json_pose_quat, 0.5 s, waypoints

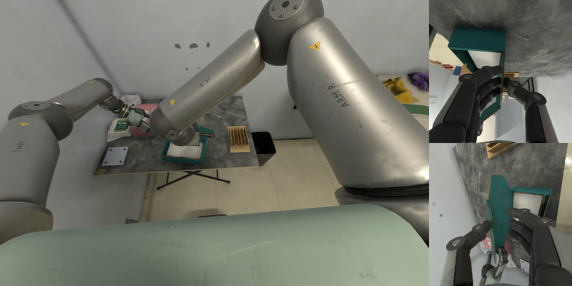R 519 59 241, 60 -7 -79, -79 10 -61, 30, tips 0 -25 145, 23 21 146, 0 22 147, -23 22 146. L 636 263 155, -9 -70 -71, 99 -16 4, 0, tips 0 11 143, 23 -4 145, 0 -4 146, -23 -4 146. Camera 126 -1 753, 54 -4 -84, -8 -100 0
{"right": {"position": [0.519, 0.059, 0.241], "rotation": [0.215, -0.627, 0.710, -0.237], "gripper": 0.030, "thumb": [0.000, -0.025, 0.145], "index": [0.023, 0.021, 0.146], "middle": [0.000, 0.022, 0.147], "ring": [-0.023, 0.022, 0.146]}, "left": {"position": [0.636, 0.263, 0.155], "rotation": [0.261, 0.708, 0.593, -0.281], "gripper": 0.000, "thumb": [0.000, 0.011, 0.143], "index": [0.023, -0.004, 0.145], "middle": [0.000, -0.004, 0.146], "ring": [-0.023, -0.004, 0.146]}}

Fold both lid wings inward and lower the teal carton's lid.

{"right": {"position": [0.531, -0.033, 0.253], "rotation": [0.169, -0.610, 0.769, -0.092], "gripper": 0.028, "thumb": [0.000, -0.024, 0.145], "index": [0.023, 0.021, 0.147]}, "left": {"position": [0.637, 0.262, 0.155], "rotation": [0.258, 0.706, 0.595, -0.283], "thumb": [0.000, -0.009, 0.132], "index": [0.023, 0.004, 0.141], "middle": [0.000, 0.009, 0.139], "ring": [-0.023, 0.011, 0.138]}}
